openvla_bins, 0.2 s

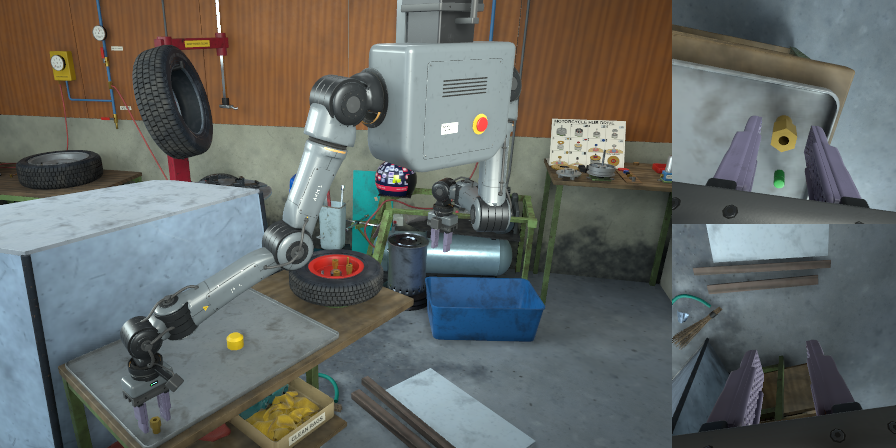R 367 78 1844, 0 93 36, 68 26 -69, 40. L -396 426 1147, 1 94 35, -68 26 -68, 40. Base. Camera 837, -1 -94 -35

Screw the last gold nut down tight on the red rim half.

128 128 128 128 128 128 110 128 128 128 128 128 128 1 128 128 128
